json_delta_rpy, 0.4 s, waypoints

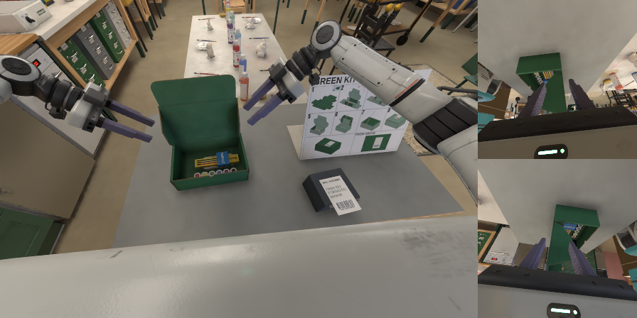R 542 -78 193, -6 67 -74, -100 -8 1, 60. L 518 250 172, 5 -67 -74, 99 10 -3, 60. Base. Head -5 57. Camera 140 -6 548, 54 -5 -84, -9 -100 0

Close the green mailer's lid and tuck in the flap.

{"right": {"position": {"x": 14.0, "y": -13.8, "z": 46.5}, "rotation": {"roll": 6.0, "pitch": -0.9, "yaw": -5.7}, "grip": 0.16}, "left": {"position": {"x": 16.1, "y": 25.5, "z": 3.2}, "rotation": {"roll": -0.7, "pitch": 11.8, "yaw": 11.2}}}
